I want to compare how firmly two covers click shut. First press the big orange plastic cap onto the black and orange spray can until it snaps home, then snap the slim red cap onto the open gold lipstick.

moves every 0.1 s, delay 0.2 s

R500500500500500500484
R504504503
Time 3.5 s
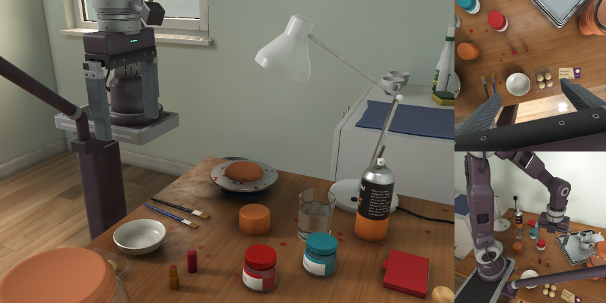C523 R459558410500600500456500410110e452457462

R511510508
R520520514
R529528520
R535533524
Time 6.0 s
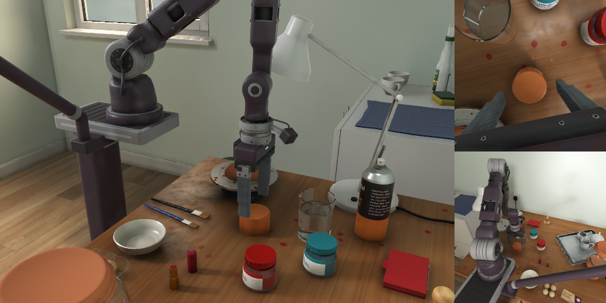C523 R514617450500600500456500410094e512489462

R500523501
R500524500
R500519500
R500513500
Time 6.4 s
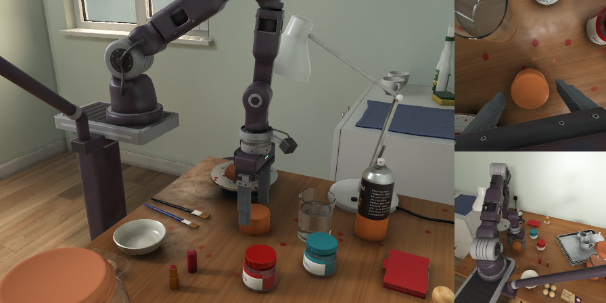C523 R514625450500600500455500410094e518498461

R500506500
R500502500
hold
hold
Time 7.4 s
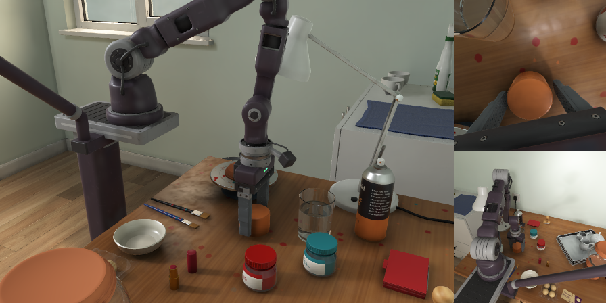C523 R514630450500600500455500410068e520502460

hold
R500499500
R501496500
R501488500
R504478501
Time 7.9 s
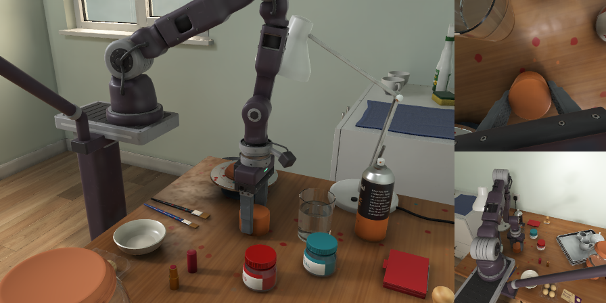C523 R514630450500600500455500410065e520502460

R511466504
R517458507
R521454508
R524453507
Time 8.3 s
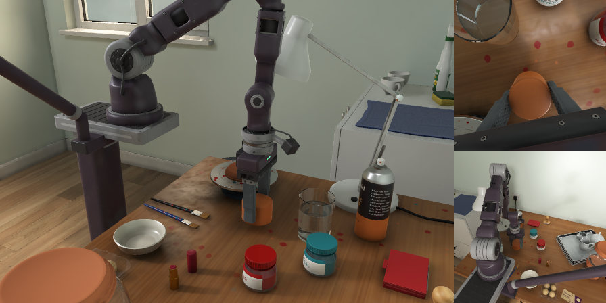C523 R516621451500600500456500410065e515493463

R526453504
R528455502
R532458500
R535461497
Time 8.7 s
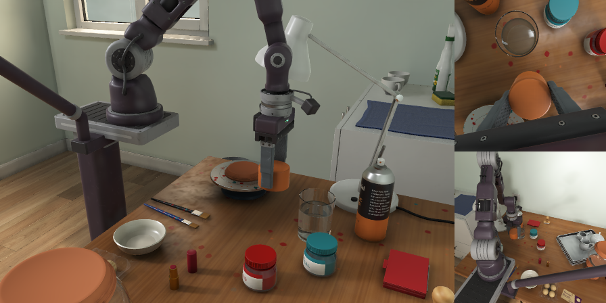C523 R527599454500600500456500410065e501476469

R540466494
R545471491
R549478489
R550485488
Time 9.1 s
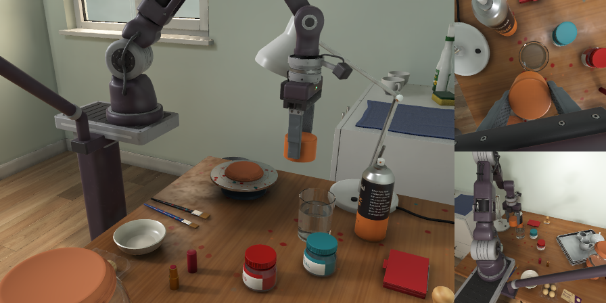C523 R540585453500600500456500410065e499474469

R551492487
R551497487
R545503488
R538507490
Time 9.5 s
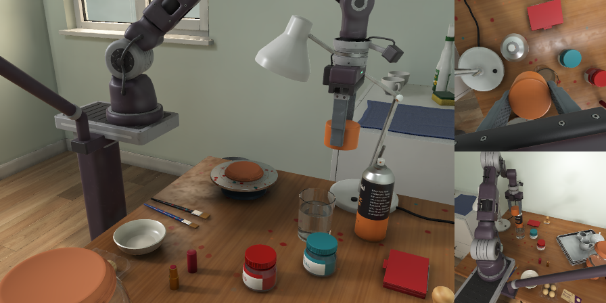C523 R560577448499600500456500410065e508483466

R527509494
R516509496
R507506498
hold
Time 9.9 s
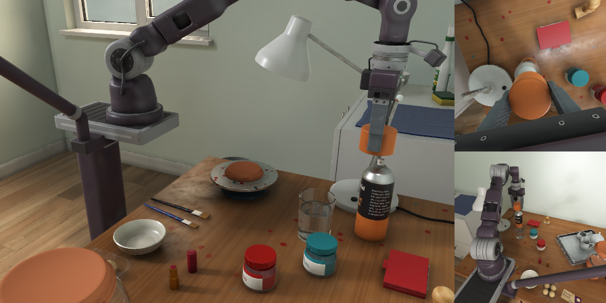C523 R576579444499600500456500410065e518498462

hold
R501501500
R501508500
R501516500
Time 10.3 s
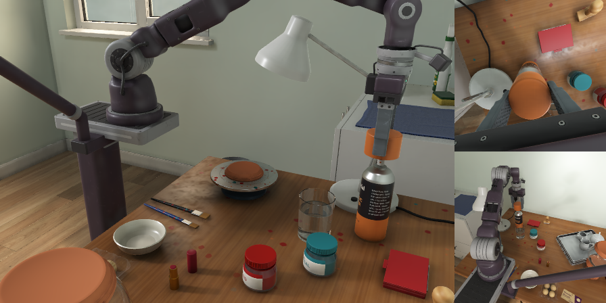C523 R577581444500600500456500410065e519500462

R501521500
R500522500
R500518500
R500513500500500500504
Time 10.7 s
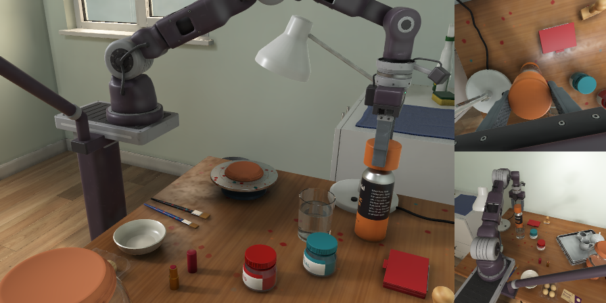C523 R578588444500600500456500410066e521503462

R500509500
R500507500500500500504
R500506500
R500507500
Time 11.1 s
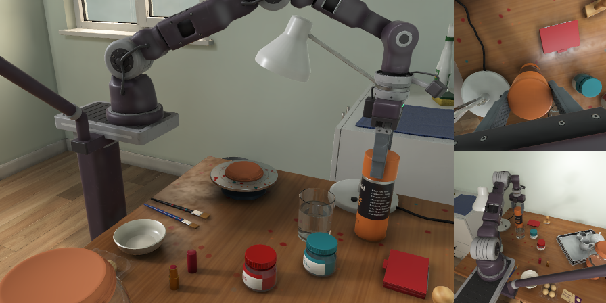C523 R578593444500600500455500410068e522506462

R500509500
R500511500
R500511500
R500510500
R500506500500500500490
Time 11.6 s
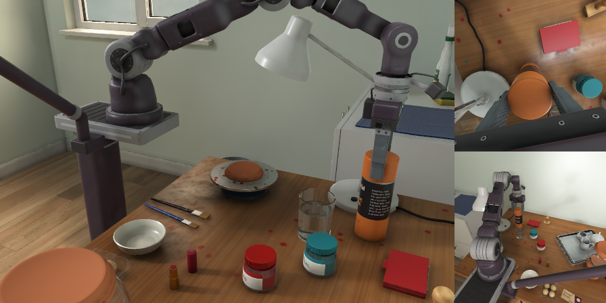C523 R578593444500600500456500410068e522506462

R500502500
R501501500
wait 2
R500501500
hold
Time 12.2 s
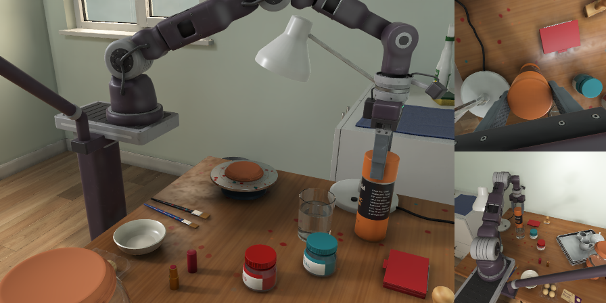C523 R578593444500600500456500410068e522506462

hold
R500501500500500500520
hold
hold
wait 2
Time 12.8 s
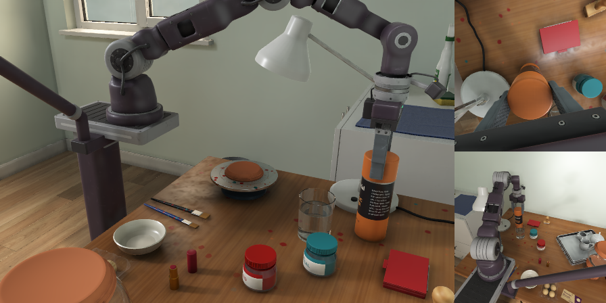C523 R578593444500600500456500410068e522506462

hold
R501494500
R501486500
R498482501
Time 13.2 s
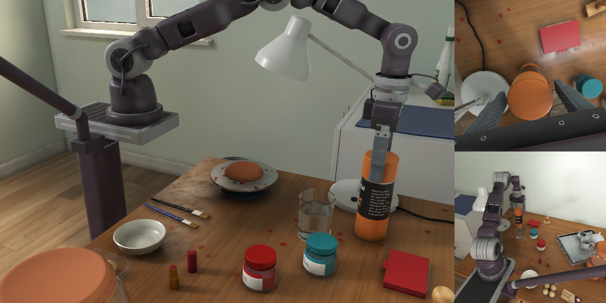C523 R578593444500600500456500410088e522506462

R494483503
R484489507
R471497513
R459505516
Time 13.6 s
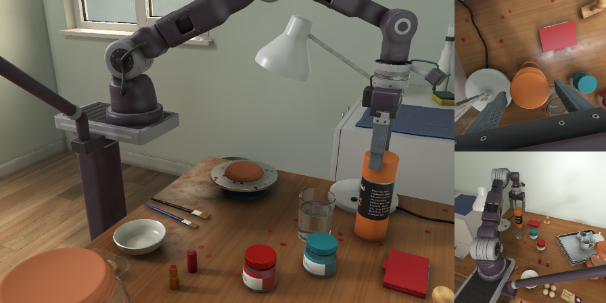C523 R576587445500600500456500410088e520502462

R452510515
R449513510
R448515503
R448515493
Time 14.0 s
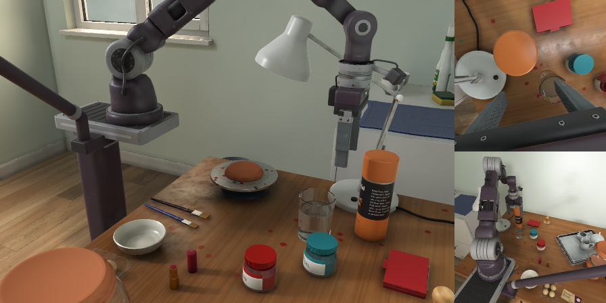C523 R559589450501600500456500410088e512488467

R450515484
R453514476
R456512470
R458511466
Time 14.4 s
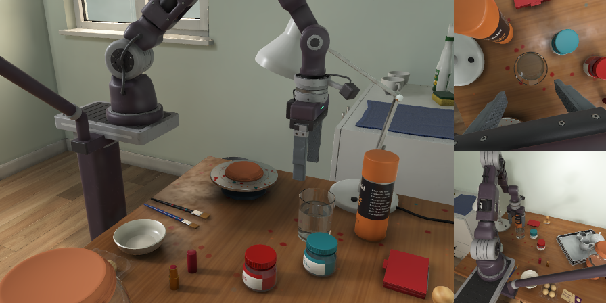C523 R538595446501600500456500410088e504480466

R459511466
R459512468
R457512469
R456514471
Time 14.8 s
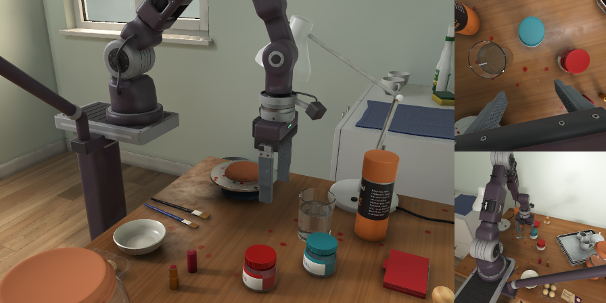C523 R519601431501600500456501410088e499479452

R456515474
R455516476
R454517479
R456518483
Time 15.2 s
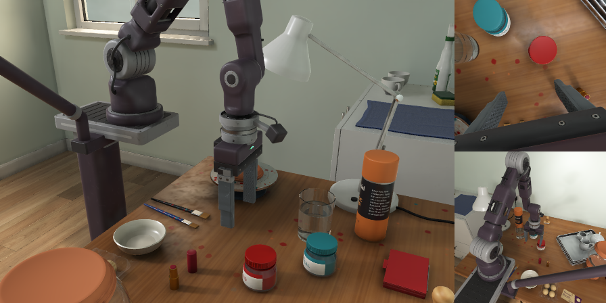C523 R502606421501600501456501410088e495480441

R461519488
R471517492
R482514495
R491510498
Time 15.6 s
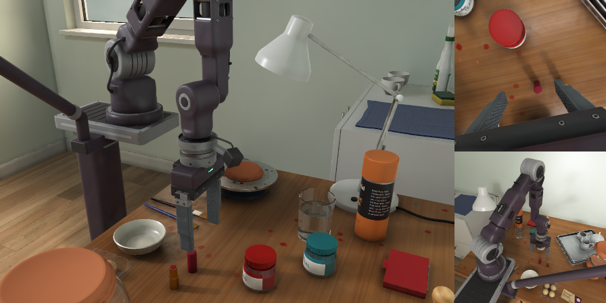C523 R485614414500600501456501410088e489485428

R497504499
hold
hold
hold
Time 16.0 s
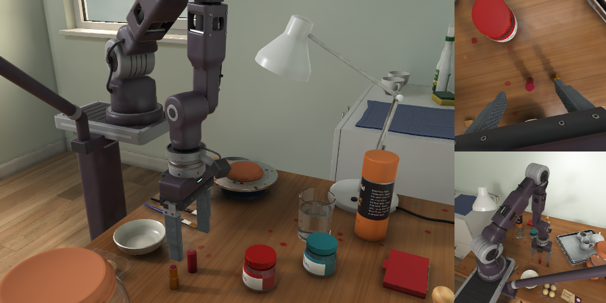C523 R482617413500600500456500410088e489489423

R500500500500500500460
R500500500500500500460
R500500500500500500460
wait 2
R500500500500500500468
hold
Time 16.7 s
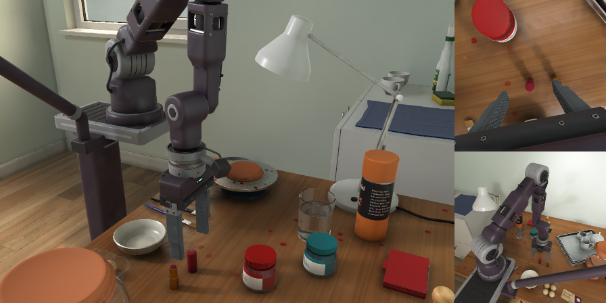C523 R482617413500600500456500410070e489489424

hold
R500504500
R500511500
R500517500
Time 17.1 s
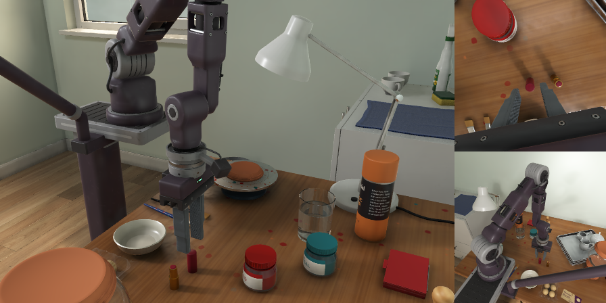C523 R482617413500600500456500410038e489489424

R500520500
R500518500
R500514500
R500508500
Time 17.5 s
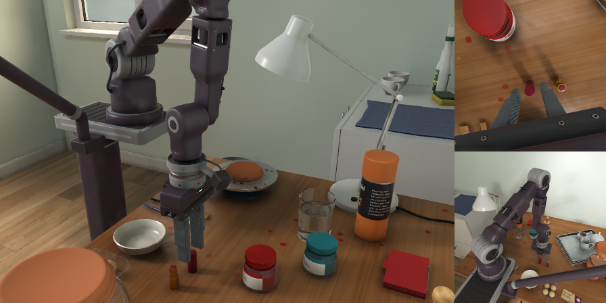C523 R482625413500600500455500410038e493498420

hold
hold
R500500501
hold
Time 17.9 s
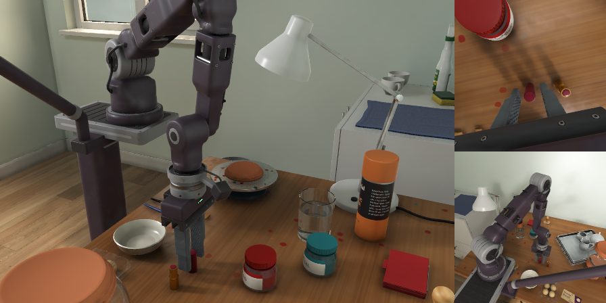C523 R482628413500600500456500410038e494500419

R500500500500500500474
hold
hold
hold
hold
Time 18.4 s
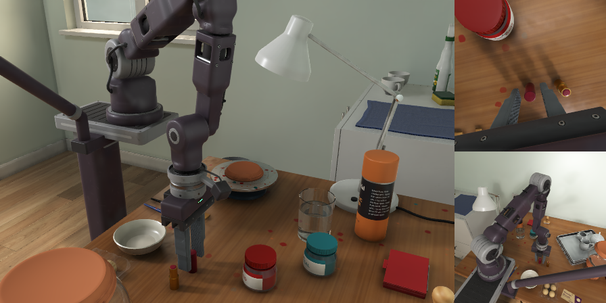C523 R482628413500600500456500410038e494500419

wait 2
R500499500500500500492
R500492500
R500482500
R498469496
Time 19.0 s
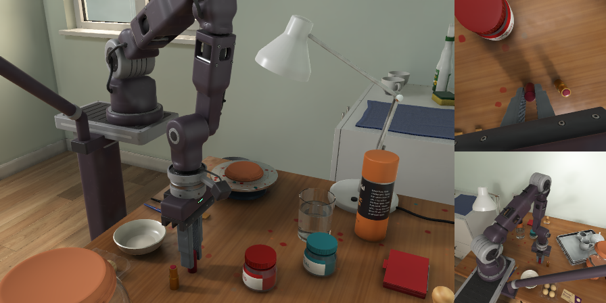C523 R482627413500600500456500410019e493498420

R494459490
R488462482
R483478474
R484495474
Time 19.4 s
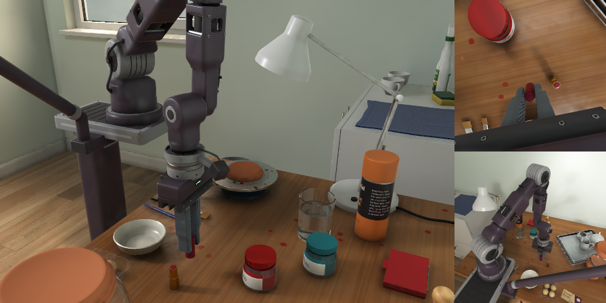C523 R481615411500600500456500410019e486488423

R489507482
R494509491
R498505496
hold
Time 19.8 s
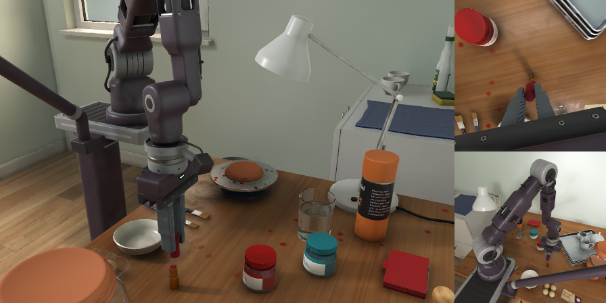C523 R475611402500600501456501410019e476484420

hold
hold
R500503501
R500506501
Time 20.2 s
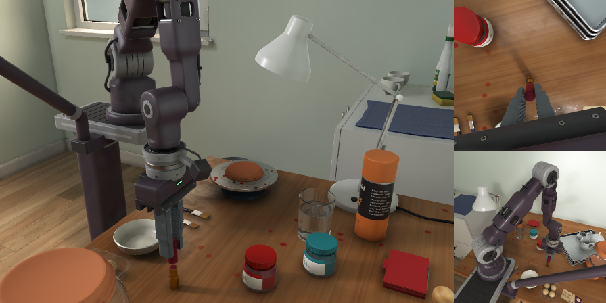C523 R474612401500600500456500410019e476486419

R500507500
R500507500
R500507500
R500508500
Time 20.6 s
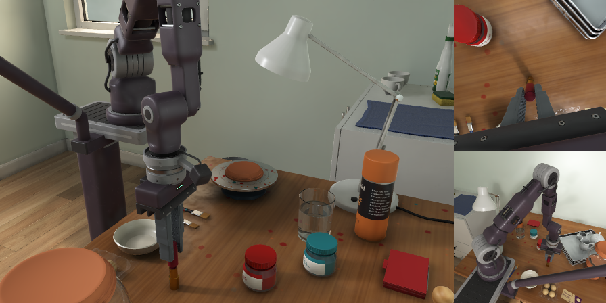C523 R474615401500600500456500410019e477487418

R500508500
R500507500
R500506500
R500507500
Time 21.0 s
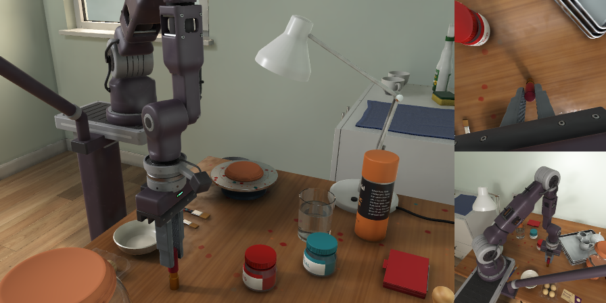C523 R474618401500600500455500410019e479491416

R500507500
R500506500
R500505500
R500507500
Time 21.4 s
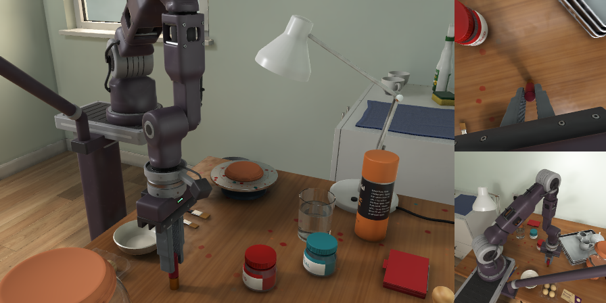C523 R474621401500600500456500410019e480493415

hold
hold
R500504500
R500501500
hold
hold
R500500500
hold
hold
hold
R500500500500500500527
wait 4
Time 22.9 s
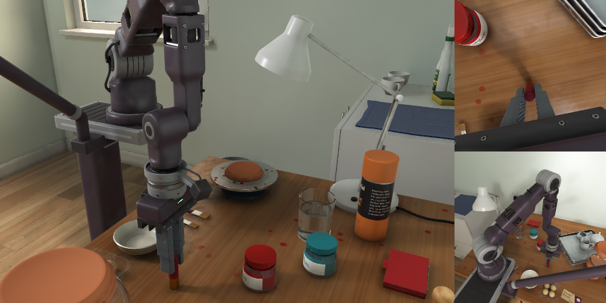C523 R474621401500600500456500410019e480493415

hold
hold
R500493500
R500484500
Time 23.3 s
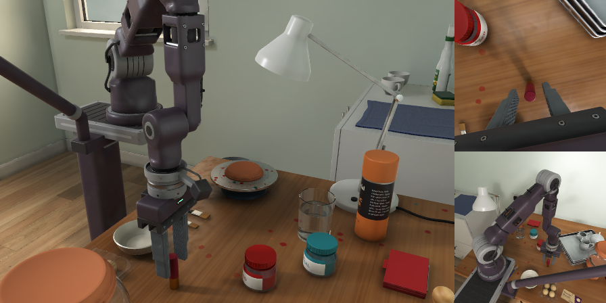C523 R474621401500600500456500410046e480493415

R500471502
R499460503
R497459507
R495464511
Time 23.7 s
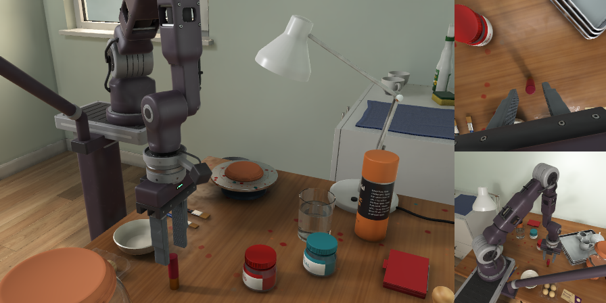C523 R474612402500600500456500410046e477487418

R495475513
R496484511
R498492507
hold
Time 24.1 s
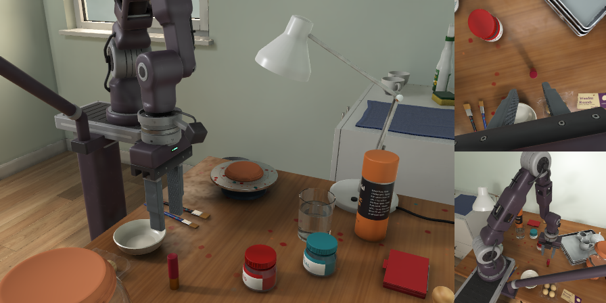C523 R473598406500600500456500410046e469473430

R499500501
hold
hold
hold
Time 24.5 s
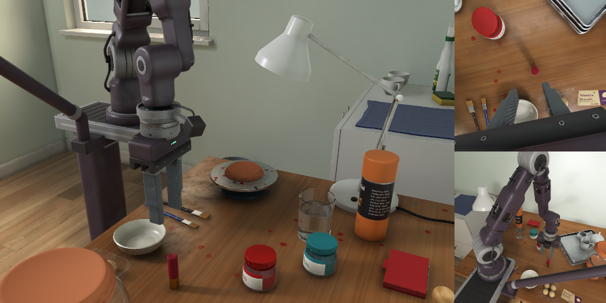C523 R472597407500600500456500410046e469473431

hold
hold
hold
hold
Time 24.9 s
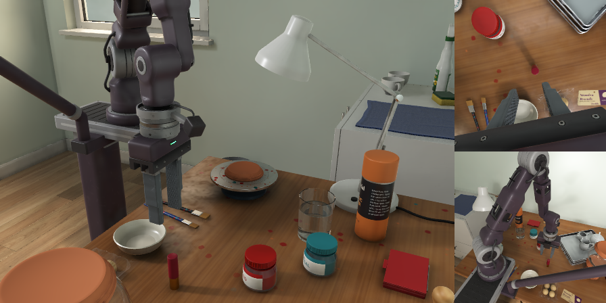C523 R472597407500600500456500410046e469473431

hold
hold
hold
hold
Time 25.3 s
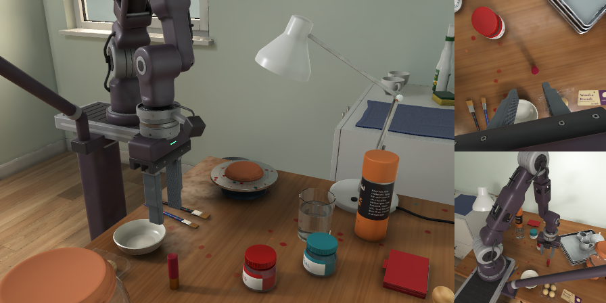C523 R472597407500600500456500410046e469473431

done
